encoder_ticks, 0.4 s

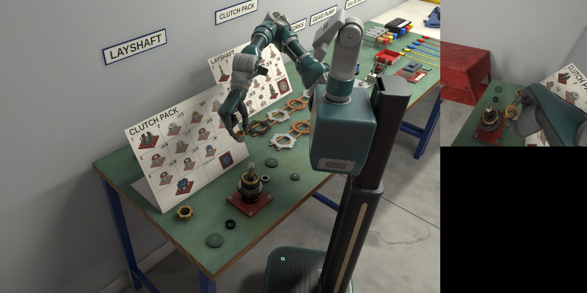R joints 121 49 -100 132 -67 41 -137, 330 50 231, -35 32 -88, 67 74 0, 12, tips 15 29 124, 15 67 125, 7 45 63, -10 42 56, -22 42 51. Torso joints 648. Base. Camera 211 989 930, 15 -77 -62, -98 -18 -1
3422,2604,906,3554,1282,2518,486,12,15,29,124,15,67,125,7,45,63,-10,42,56,-22,42,51,648,0,0,2048

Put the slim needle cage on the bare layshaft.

3304,2494,965,3488,1361,2536,278,0,16,42,120,17,54,121,7,45,63,-11,42,57,-21,42,51,648,0,0,2048
